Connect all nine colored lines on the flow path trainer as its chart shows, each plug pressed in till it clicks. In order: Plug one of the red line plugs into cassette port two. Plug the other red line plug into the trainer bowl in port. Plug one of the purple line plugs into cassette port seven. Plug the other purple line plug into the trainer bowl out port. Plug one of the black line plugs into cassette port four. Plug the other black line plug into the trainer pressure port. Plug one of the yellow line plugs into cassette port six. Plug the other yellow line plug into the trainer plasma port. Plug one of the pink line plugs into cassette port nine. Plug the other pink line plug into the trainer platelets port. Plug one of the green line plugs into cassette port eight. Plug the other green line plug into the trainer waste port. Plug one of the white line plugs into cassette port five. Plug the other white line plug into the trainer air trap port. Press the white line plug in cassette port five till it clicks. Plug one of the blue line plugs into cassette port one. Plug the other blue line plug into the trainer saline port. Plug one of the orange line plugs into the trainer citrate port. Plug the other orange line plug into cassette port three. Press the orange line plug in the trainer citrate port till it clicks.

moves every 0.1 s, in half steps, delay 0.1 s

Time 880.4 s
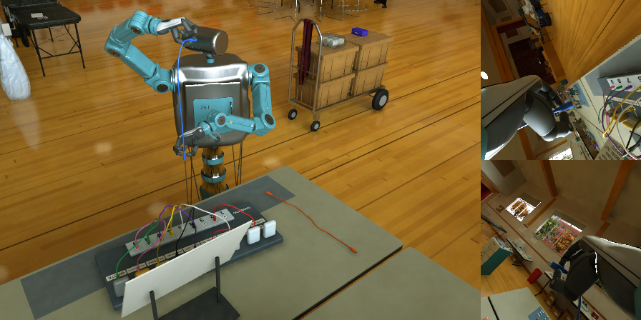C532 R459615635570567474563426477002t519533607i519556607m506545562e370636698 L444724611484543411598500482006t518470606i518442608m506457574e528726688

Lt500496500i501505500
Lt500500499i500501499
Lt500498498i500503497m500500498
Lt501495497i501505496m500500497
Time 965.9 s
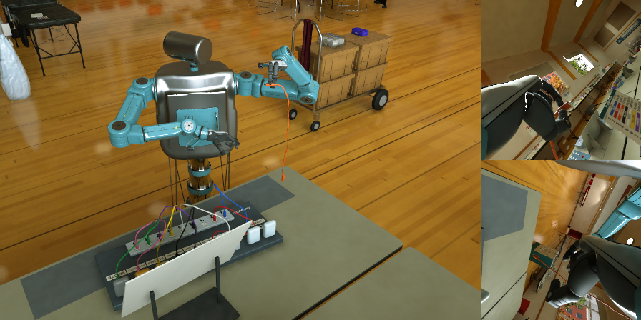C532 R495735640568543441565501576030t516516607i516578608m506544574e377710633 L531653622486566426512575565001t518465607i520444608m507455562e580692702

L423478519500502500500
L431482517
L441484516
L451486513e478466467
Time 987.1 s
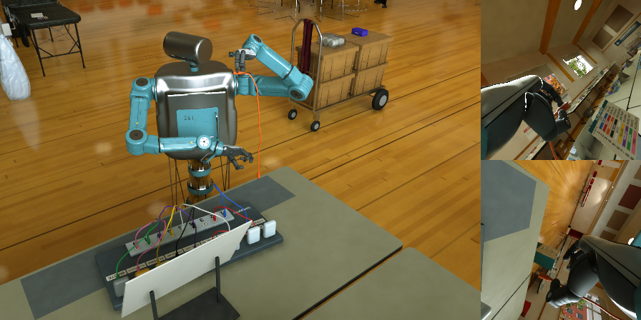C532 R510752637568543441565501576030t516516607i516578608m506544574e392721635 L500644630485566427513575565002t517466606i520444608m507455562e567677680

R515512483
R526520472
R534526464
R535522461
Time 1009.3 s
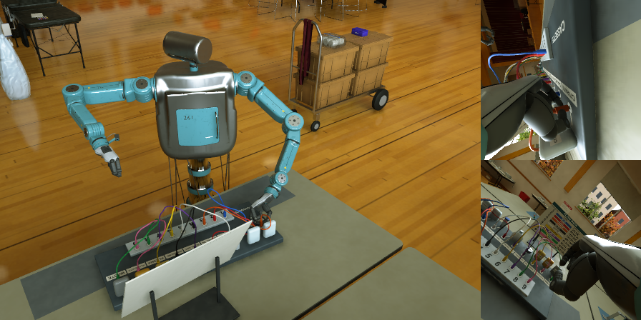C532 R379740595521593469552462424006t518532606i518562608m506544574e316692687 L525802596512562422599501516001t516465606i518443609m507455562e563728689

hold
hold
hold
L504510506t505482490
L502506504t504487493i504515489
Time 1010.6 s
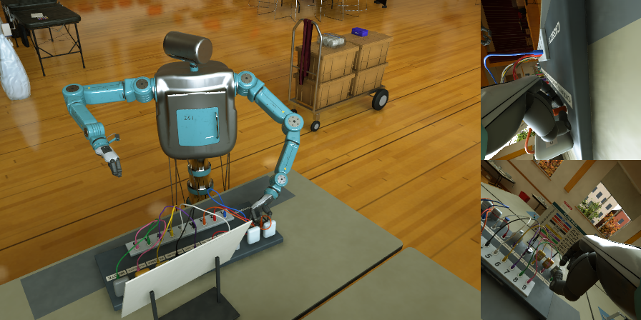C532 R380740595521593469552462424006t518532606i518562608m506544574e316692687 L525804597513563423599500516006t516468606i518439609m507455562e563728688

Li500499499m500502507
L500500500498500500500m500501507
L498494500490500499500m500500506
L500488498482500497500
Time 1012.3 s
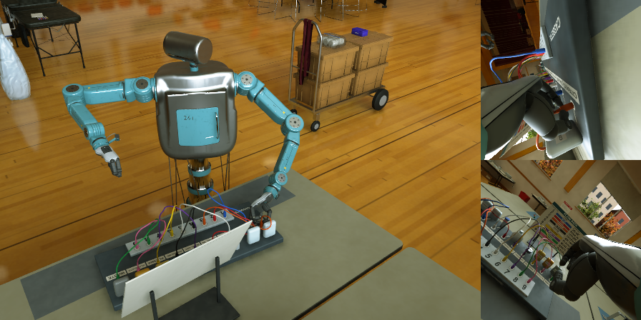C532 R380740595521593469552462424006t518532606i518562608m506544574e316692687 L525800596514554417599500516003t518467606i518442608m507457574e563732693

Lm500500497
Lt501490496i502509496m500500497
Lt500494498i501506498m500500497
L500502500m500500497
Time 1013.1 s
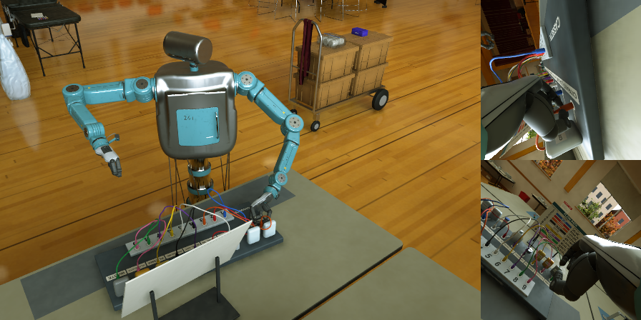C532 R380740595521593469552462424006t518532606i518562608m506544574e316692687 L525800595514554417599500516001t517465606i518443608m507456566e563732693

Lt501491495i502509494m500499498
L502504500t502488494i503512493
L502506502t503482489i504517488
L502508504t503481488i504518487
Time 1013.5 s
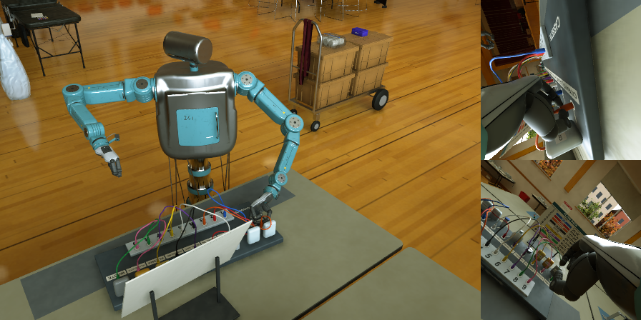C532 R380740595521593469552462424006t518532606i518562608m506544574e316692687 L525800595513554417599500516001t518465606i519443608m507456563e563732693

L502510504t503479488i504520487
L502512504
L504514506
Lm500499500
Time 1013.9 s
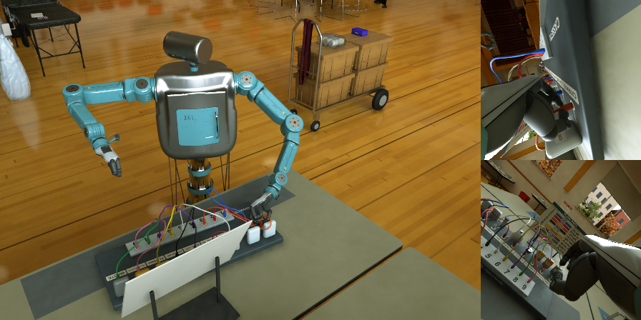C532 R380740595521593469552462424006t518532606i518562608m506544574e316692687 L525801596513554417599501516001t517465606i519442609m507456563e563732693

L506516506
hold
L506518504
L506520504i505521485
L504522504
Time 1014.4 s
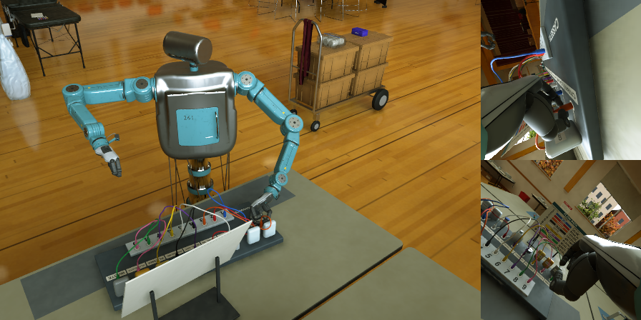C532 R379740596521593469552462424006t518532606i518562608m506544574e316692687 L525801596513554417599501516001t517464606i518442609m507455563e563732693

hold
hold
L504510504
L502500504t503485491i503516489
L502498504t501495497i501506497
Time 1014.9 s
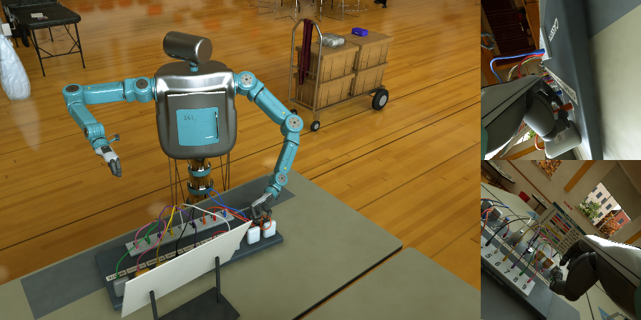C532 R379740595521593469552462424006t518532606i518562608m506544574e316692687 L525801596513554417599501516001t516464606i518442609m507455563e563732693

Lt500501500i499500500
Lt499502500i499499500
Li500498500
Lt500503500i500497499
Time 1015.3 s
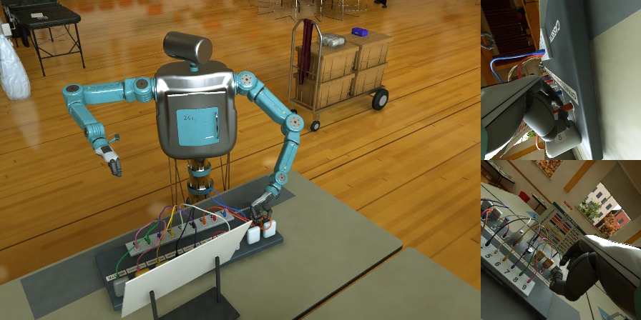C532 R380740595521593469552462424006t518532606i518562608m506544574e316692687 L525801596514554417599500516003t516465606i518441610m507455563e563732694

Lt500505501i499494499m500501502
Lt501503500m500501505
Lt501502500i500498499m500500506
Lm499500506
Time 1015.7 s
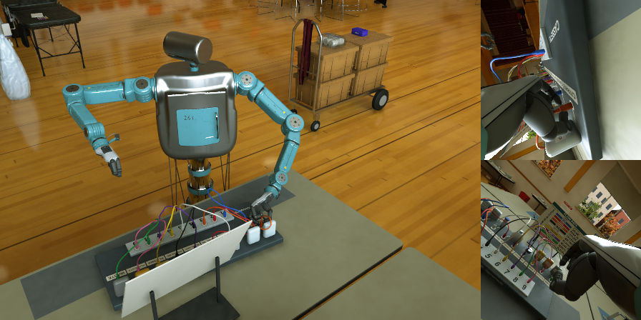C532 R380740595521593469552462424006t518532606i518562608m506544574e316692687 L525801596514554417599500516009t517469606i517435609m507456566e564732694

Lm499500505
L498498504m500501505
L497496512m500500502
L496490528m500500502
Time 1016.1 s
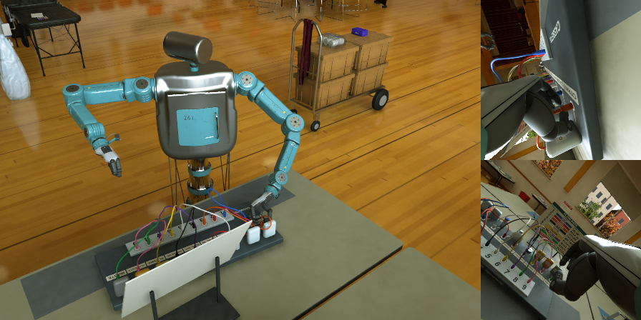C532 R380740595521593469552462424006t518532606i518562608m506544574e316692687 L525800597514554417599500516009t517470606i518435608m506456573e564732694

L493480545m500500501
L492464557
L490452563
L490436563
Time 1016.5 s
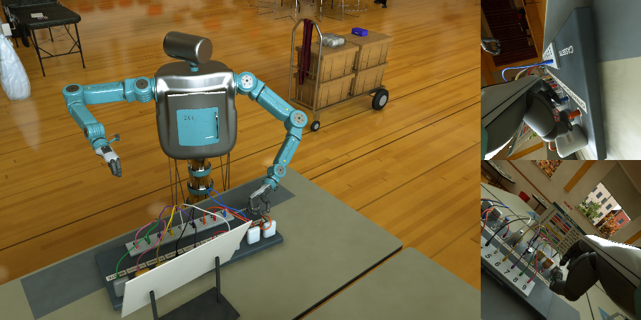C532 R380740595521593469552462424006t518532606i518562608m506544574e316692687 L523795607514554417599500516009t517470606i518435608m506456574e568731702

L490420557
L491408549
L493406541
L494420530
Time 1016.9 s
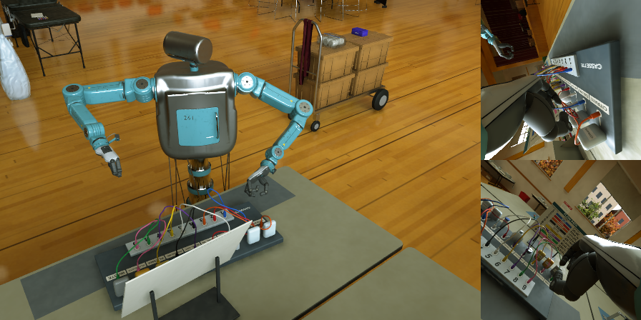C532 R380740595521593469552462424006t518532606i518562608m506544574e316692687 L521777618514554417599500516009t517470606i518435608m506456574e576722714

L495444520
L499472510
hold
hold
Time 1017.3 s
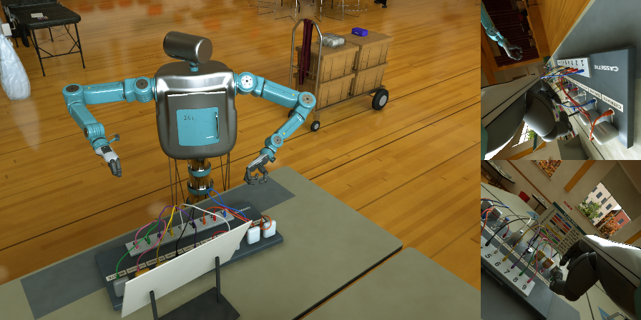C532 R380740595521593469552462424006t518532606i518562608m506544574e316692687 L521767622514555417599500516009t517470606i518435608m506456574e579714717

hold
hold
R500488500 L500488498
R500474500t500497500i500503499 L502474496
R500456500t499491500i499508499 L501458492502494502500
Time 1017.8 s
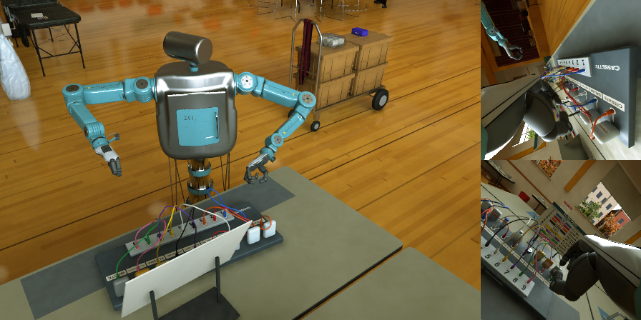C532 R380738595521593469552462424006t518532606i518562608m506544574e316692687 L521766622514554417599500516009t517470606i518435608m506456574e580714717

R500444502t498487501i498513500 L501446490504488506500
R500448502t497485504i497516504 L503440488505482512500
R500458500t497486508i498511507 L503440486507476518500
R502476498i499508507 L503444484509470521500
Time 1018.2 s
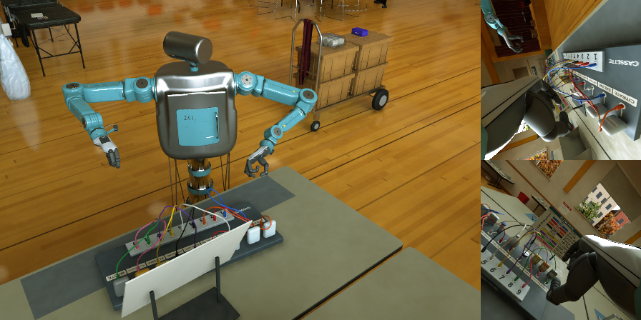C532 R380728596521593469552462424029t516517609i516578610m506544574e315690688 L521755620518558421596505526009t517470606i518435608m506456574e581710717

R500492498502500500500i500504505 L503448482509468521500t500504500i499498500
R500500500t500498502 L507452481510470523500t500509501i499492500
L515454483512470525500t498513501i499487499
Rt501499501 L525460486512472525500t497515507i498484507
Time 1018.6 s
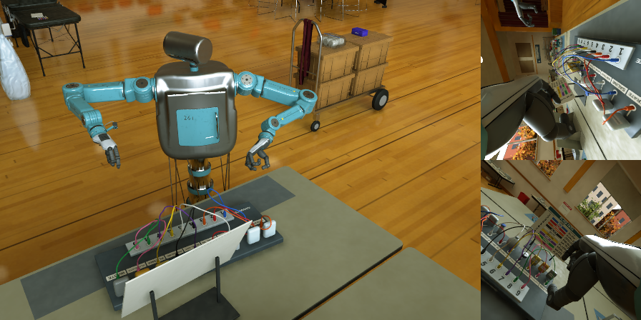C532 R380726595521593470552463423039t514510615i515584617m506544574e315690688 L522745617524566429588516545015t517474606i517432608m506456574e580710714

Rt501500500 L534466492512472525500t498512508i499491507
L542472499512474527500i499494506
L545476507512474529500t499503503i500498503
L545476515512476529500
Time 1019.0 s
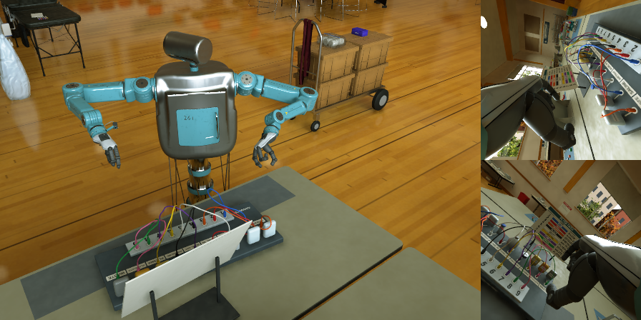C532 R380726596521593470552463423039t515509615i515584617m506544574e315690688 L529738616524577440572527563038t515489614i515417615m506456574e581707715

L543476519512478529500t501501501
L544474521512478531500
L544476523514480531500
L548476521514482533500
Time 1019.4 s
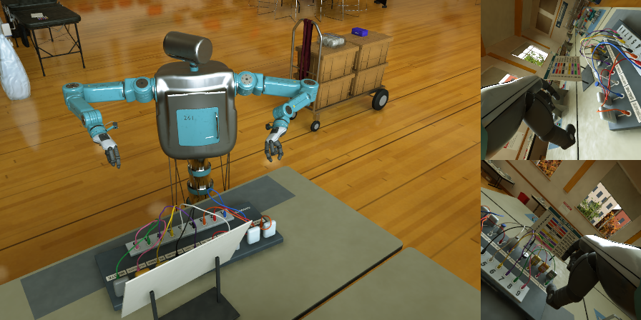C532 R380726596521593470552463423039t515510615i515584617m506544574e315690688 L538733620515586451553535577040t515491616i515416617m506456574e583699723

L549476517512482533500
L549476511512484531500
L545478507512488527500
L536484504507492522500
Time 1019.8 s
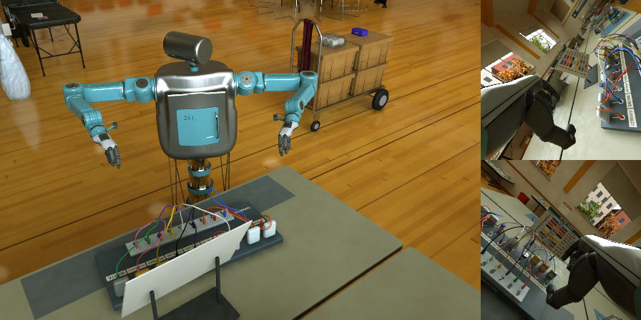C532 R380726596521593470552463423039t515510615i515584617m506544574e315690688 L547729624499592460534537586040t515491616i515416617m506456574e583691731

L524490502505494516500
L512496501
hold
hold
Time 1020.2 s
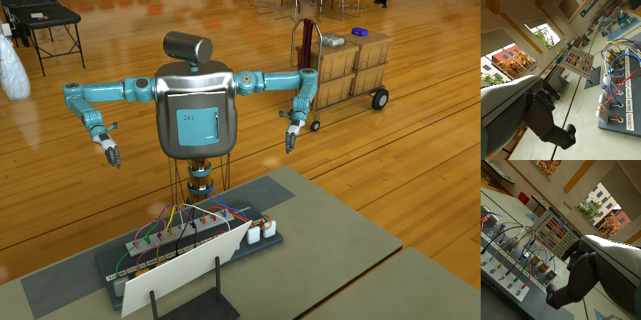C532 R380726596521593470552463423039t515510615i515584617m506544574e315690688 L553726625490593464526537589040t515491616i515416617m506456574e583689733

hold
hold
hold
hold
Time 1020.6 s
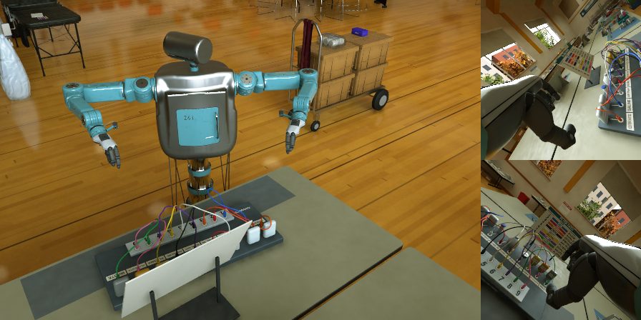C532 R380726596521593470552463423039t515510615i515584617m506544574e315690688 L553726625490593464526537589040t515491616i515416617m506456574e583689733

hold
hold
hold
hold
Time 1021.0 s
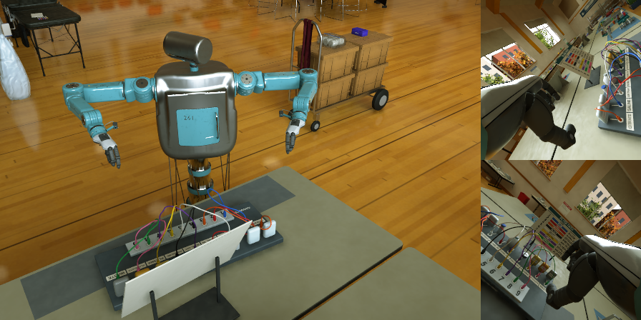C532 R380726596521593470552463423039t515510615i515584617m506544574e315690688 L553726625490593464526537589040t515491616i515416617m506456574e583689733

done
